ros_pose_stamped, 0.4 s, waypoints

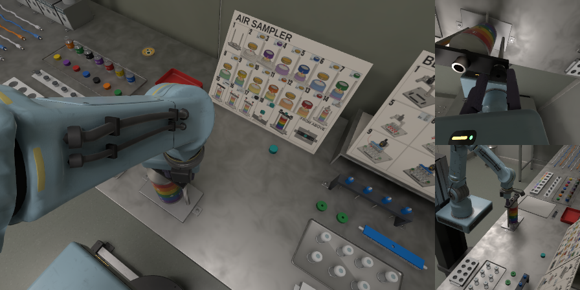R 427 22 217, 0 0 -100, 46 -89 0, 35. Base. Camera 285 -125 664, 45 26 -86, 55 -83 4
pose: {position: {x: 0.4270, y: 0.0217, z: 0.2169}, orientation: {x: 0.972, y: 0.236, z: 0.002, w: 0.001}}
gripper: {position: 0.0354}
base: {forward: 0.0000, left: 0.0000, turn_left: 0.000}

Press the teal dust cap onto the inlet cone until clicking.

pose: {position: {x: 0.4832, y: 0.0015, z: 0.2299}, orientation: {x: 0.956, y: 0.293, z: 0.004, w: 0.001}}
base: {forward: 0.0000, left: 0.0006, turn_left: 0.000}
